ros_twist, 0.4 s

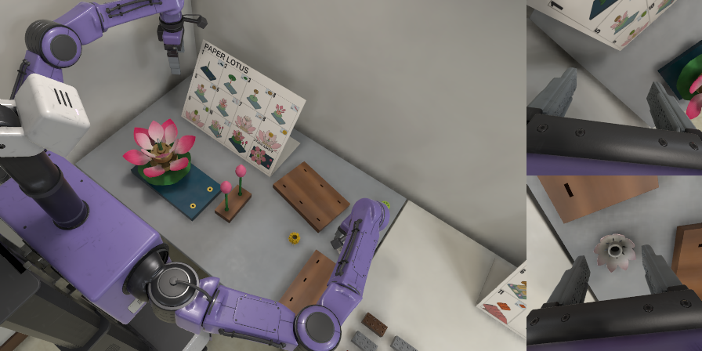R 513 -486 57, 0 -1 -100, 16 99 -1, 70. L 620 276 258, 0 0 -100, -80 -59 0, 94. Base. Camera -4 -458 1085, 46 26 -85, 59 -80 7

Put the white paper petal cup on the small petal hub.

right_twist: {linear: {x: 0.006, y: 0.000, z: -0.049}, angular: {x: 0.00, y: 0.00, z: 0.00}}
right_gripper: {position: 0.070}
left_twist: {linear: {x: 0.000, y: 0.000, z: 0.000}, angular: {x: 0.00, y: 0.00, z: 0.00}}
left_gripper: {position: 0.094}
cmd_vel: {linear: {x: 0.000, y: 0.000}, angular: {z: 0.000}}
